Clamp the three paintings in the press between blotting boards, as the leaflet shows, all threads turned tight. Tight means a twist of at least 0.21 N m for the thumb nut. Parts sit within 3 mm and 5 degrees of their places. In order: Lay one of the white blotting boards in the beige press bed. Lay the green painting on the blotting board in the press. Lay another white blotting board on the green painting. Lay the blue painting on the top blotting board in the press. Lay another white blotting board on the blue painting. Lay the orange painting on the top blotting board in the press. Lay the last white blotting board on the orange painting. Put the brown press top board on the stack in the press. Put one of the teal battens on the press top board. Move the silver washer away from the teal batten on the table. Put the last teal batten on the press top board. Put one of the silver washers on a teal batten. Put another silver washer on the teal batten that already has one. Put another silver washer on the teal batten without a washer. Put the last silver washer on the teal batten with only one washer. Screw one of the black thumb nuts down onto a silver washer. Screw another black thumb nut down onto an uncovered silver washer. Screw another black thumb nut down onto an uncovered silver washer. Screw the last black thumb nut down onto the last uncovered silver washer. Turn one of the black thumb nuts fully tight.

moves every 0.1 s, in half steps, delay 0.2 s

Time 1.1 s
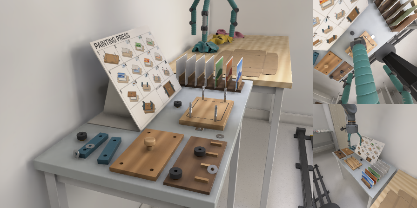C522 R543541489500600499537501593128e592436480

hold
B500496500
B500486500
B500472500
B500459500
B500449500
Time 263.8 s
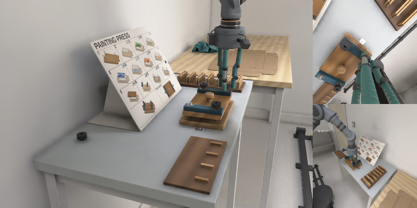C522 R561584498500600500525500597034e585472460

R500500500500380500500
R500500500500382500500
R500500502500382500500
R500500500500380500500
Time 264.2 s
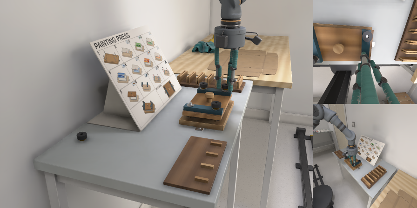C522 R561584498500600500441500581034e587472461

R500500500500380500500
R500500500500382500500
R500500500500390500500
R500500500500430500500
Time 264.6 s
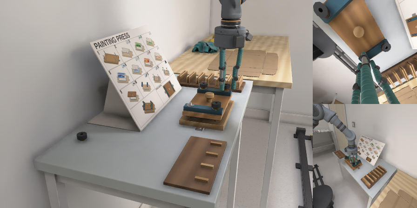C522 R561584498499600500400499506034e589472462

R500500500500474500500
hold
hold
R500500500500550500466
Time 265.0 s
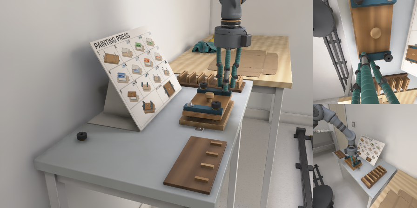C522 R561584498499600500403499474034e589472463

R500500500500598500500
R500500500500618500500
R500500500500618500500
R500500498500620500500
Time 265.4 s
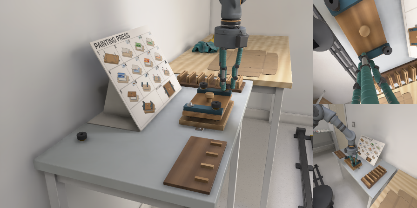C522 R561584498500600500405500531028e588472462

R500500498500620500500
R500500498498620500500
R500500500498618500500
R500500500500618500500
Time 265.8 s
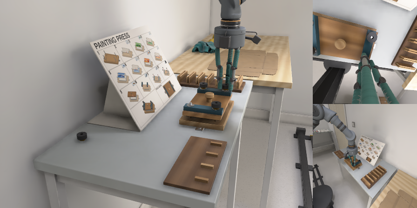C522 R561584498500600500463500593027e586472461

R500500500500620500500
R500500500500620500500
R500500500500620500500
R500500500500620500500
